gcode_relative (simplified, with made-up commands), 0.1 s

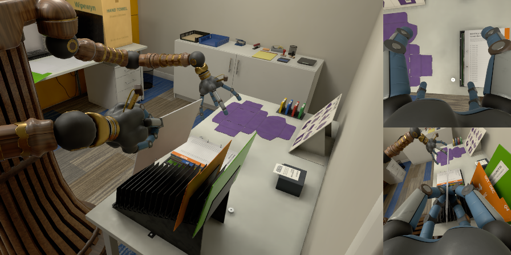R 663 -49 472, 15 90 -42, 44 -44 -78, 3, tips 0 -12 177, 12 1 177, 2 11 178, -10 -2 177. L 720 608 239, 54 0 -84, 44 -86 28, 195, tips 0 110 179, 110 0 179, 0 -110 179, -110 0 179. Base. Camera 988 -654 896, -27 81 -53, 93 35 6

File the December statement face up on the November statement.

T1 G91 G1 X-1.5 Y21.5 Z-1.5 A2.6 B1.4 C-3.0 S0.0
T1 M100 (index) -1.0 -1.1 0.0
